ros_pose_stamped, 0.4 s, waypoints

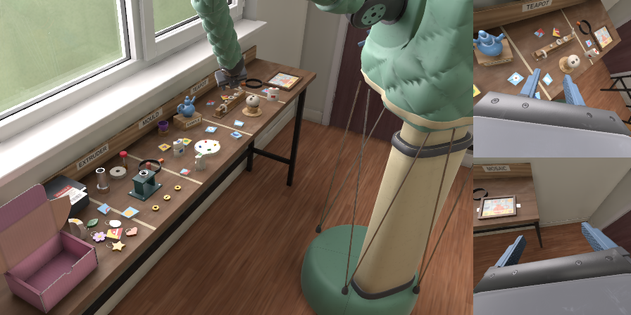R 658 -282 234, 74 34 -59, 56 -79 25, 110. L 400 535 209, 64 -26 -72, -13 -96 23, 46. Base. Camera -1008 1115 927, 75 -33 -57, -38 -93 4
right_pose: {position: {x: 0.6579, y: -0.2820, z: 0.2340}, orientation: {x: -0.830, y: -0.323, z: -0.454, w: 0.028}}
right_gripper: {position: 0.1100}
left_pose: {position: {x: 0.3995, y: 0.5350, z: 0.2095}, orientation: {x: 0.928, y: -0.019, z: 0.349, w: 0.132}}
left_gripper: {position: 0.0455}
base: {forward: 0.0000, left: 0.0000, turn_left: 0.000}

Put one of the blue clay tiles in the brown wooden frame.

right_pose: {position: {x: 0.6577, y: -0.2820, z: 0.2341}, orientation: {x: -0.830, y: -0.323, z: -0.454, w: 0.028}}
left_pose: {position: {x: 0.3149, y: 0.6702, z: 0.1867}, orientation: {x: 0.950, y: 0.043, z: 0.283, w: 0.128}}
